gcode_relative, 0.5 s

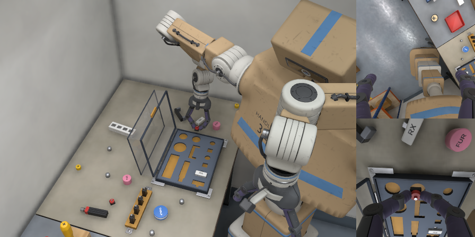R -36 -479 71, 21 12 -97, -52 86 -1, 12, tips 0 -14 146, 0 14 147. L 378 143 581, 2 0 -100, 0 -100 0, 126, tips 0 75 146, 0 -74 147. Base. Camera 766 337 1275, -46 -53 -71, -75 66 -1

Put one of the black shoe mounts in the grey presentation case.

T1 G91 G1 X16.0 Y88.6 Z-16.8 A0.0 B0.0 C0.0 S0.0
